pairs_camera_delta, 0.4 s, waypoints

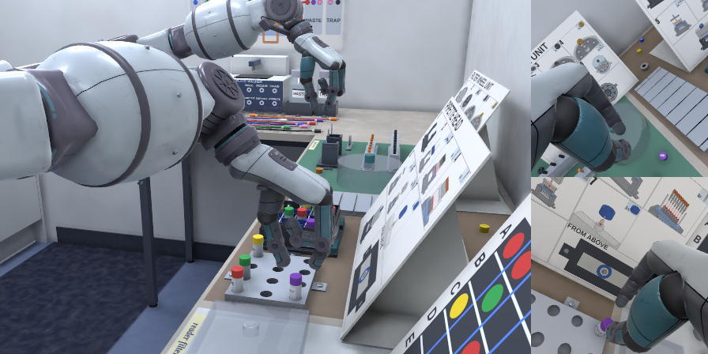R 47 112 732, 5 95 29, 95 4 -30, 12, tips 21 35 154, 23 81 155, 9 54 93. L 134 -176 1249, -1 95 30, -87 -16 47, 1, tips 21 -42 153, 24 -73 155, 9 -55 93. Camera 407, 0 -95 -30

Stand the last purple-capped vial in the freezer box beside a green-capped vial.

R: position x=-6 y=+26 z=+8 rotation rx=-0.7 ry=+0.1 rz=+0.0 grip=-1 thumb thumb_x=+0 thumb_y=+0 thumb_z=+0 index index_x=-1 index_y=+0 index_z=+0 middle middle_x=+0 middle_y=+0 middle_z=+0 | L: position x=+0 y=+0 z=+0 grip=-1 thumb thumb_x=+0 thumb_y=+0 thumb_z=+0 index index_x=+0 index_y=+0 index_z=+0 middle middle_x=+0 middle_y=+0 middle_z=+0
